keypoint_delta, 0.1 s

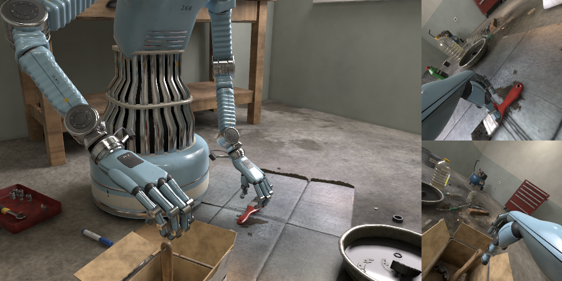R -83 358 590, 12 99 -1, 80 -10 -59, 62, tips 16 49 128, 25 128 128, 6 128 127, -11 129 122, -28 131 107. L 155 616 1176, -10 98 16, -71 -18 68, 56, tips 16 -53 128, 25 -125 127, 7 -125 127, -11 -126 123, -28 -129 106. Camera 682, 0 31 95, 100 -1 0

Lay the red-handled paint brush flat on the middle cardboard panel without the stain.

R500500500497500503504500497t500500500i500500500m500500501r500500500l500500500 L495500496487502484509499495t500500500i500499500m500500500r500500500l500501500
